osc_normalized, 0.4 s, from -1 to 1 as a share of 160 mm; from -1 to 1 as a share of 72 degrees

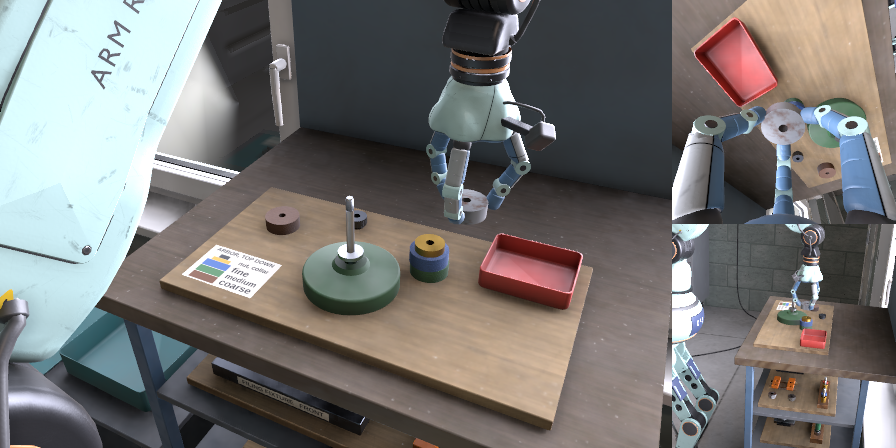R 520 -82 133, 0 0 -100, -50 87 0, 44, tips 0 -31 146, 26 15 146, -26 15 146. Base. Camera -65 -233 494, 73 40 -55, 47 -88 -3

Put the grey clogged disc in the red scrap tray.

[0.218, -0.407, -0.256, 0.000, 0.000, 0.000, 0.58, 0.000, 0.000, 0.000, 0.000, 0.000, 0.000, 0.000, 0.000, 0.000, 0.000, 0.000, 0.000]
